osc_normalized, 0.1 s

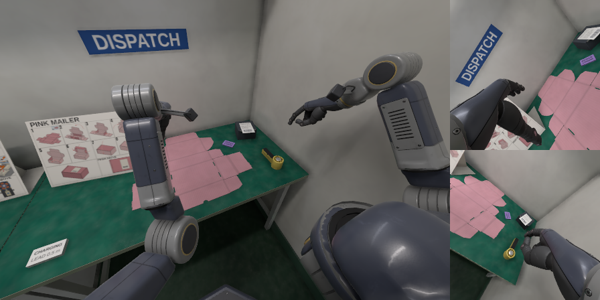R 394 -470 1101, 0 0 -100, 100 0 0, 0, tips 33 78 95, 29 110 121, 5 40 64, -10 38 59, -22 37 54. L 603 -26 1104, 35 13 -93, -89 36 -28, 96, tips 15 12 123, 21 -106 124, 4 -106 125, -13 -107 122, -28 -104 102. Base. Camera 110 -37 1387, 69 -31 -65, -41 -91 0

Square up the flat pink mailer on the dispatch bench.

[0.000, 0.000, 0.000, 0.000, 0.000, 0.000, 1.00, 0.000, 0.000, 0.000, 0.000, 0.000, 0.000, 0.000, 0.000, 0.000, 0.000, 0.000, 0.000, 0.000, 0.000, 0.000, 0.085, 0.046, -0.081, 0.066, 0.014, -0.069, -1.00, 0.000, 0.000, 0.000, 0.000, 0.000, 0.000, 0.000, 0.000, 0.000, 0.000, 0.000, 0.000, 0.000, 0.000, 0.000, 0.000, 0.000, 0.000]
